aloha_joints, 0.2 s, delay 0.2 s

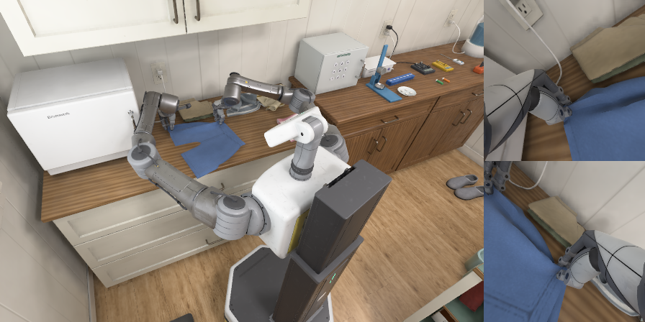R joints 71 49 -51 90 -127 84 -123, 711 -159 469, -2 0 -100, 99 -12 -2, 0, tips 16 36 134, 25 52 135, 9 53 136, -11 51 132. L joints 83 34 -60 57 -117 67 -147, 815 66 471, -1 0 -100, -99 13 1, 0, tips 17 -41 134, 26 -54 136, 7 -54 135, -11 -51 132. Torso joints 536. Base. Camera -277 522 1375, 54 -46 -71, -63 -78 3
[1.440, 0.591, -1.055, 0.994, -2.045, 1.166, -2.559, 0.00, 0.017, -0.041, 0.134, 0.026, -0.054, 0.136, 0.007, -0.054, 0.135, -0.011, -0.051, 0.132, 1.245, 0.861, -0.892, 1.566, -2.211, 1.475, -2.155, 0.00, 0.016, 0.036, 0.134, 0.025, 0.052, 0.135, 0.009, 0.053, 0.136, -0.011, 0.051, 0.132, 0.536, 0.000, 0.000, 0.000]

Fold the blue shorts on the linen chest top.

[1.474, 0.632, -1.049, 1.062, -2.029, 1.213, -2.530, 0.00, 0.021, -0.074, 0.117, 0.019, -0.033, 0.126, 0.005, -0.044, 0.130, -0.011, -0.051, 0.132, 1.269, 0.883, -0.882, 1.602, -2.196, 1.502, -2.141, 0.00, 0.020, 0.071, 0.119, 0.019, 0.034, 0.126, 0.005, 0.041, 0.130, -0.011, 0.051, 0.132, 0.536, 0.000, 0.000, 0.000]
